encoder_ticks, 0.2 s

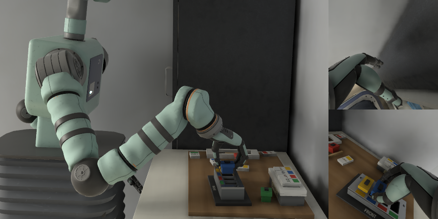R joints 25 36 12 111 86 -109 53, 500 -303 940, -1 32 -95, 100 8 1, 28, tips 13 17 104, 17 58 105, 4 59 105. L joints -50 -4 -7 118 23 -26 84, 200 216 673, 63 -58 -52, -28 -79 54, 81, tips 13 10 103, 18 -89 104, 3 -89 105. Torso joints 238. Base. Camera 417 -1433 1301, -7 98 -20, 100 7 0
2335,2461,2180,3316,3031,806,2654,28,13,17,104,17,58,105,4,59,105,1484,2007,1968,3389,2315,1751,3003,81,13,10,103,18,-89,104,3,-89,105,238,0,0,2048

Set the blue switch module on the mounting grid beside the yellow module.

2336,2459,2177,3315,3027,807,2654,14,15,42,97,18,43,101,4,49,102,1485,2007,1968,3389,2315,1751,3003,81,13,10,103,18,-89,104,3,-89,105,238,0,0,2048
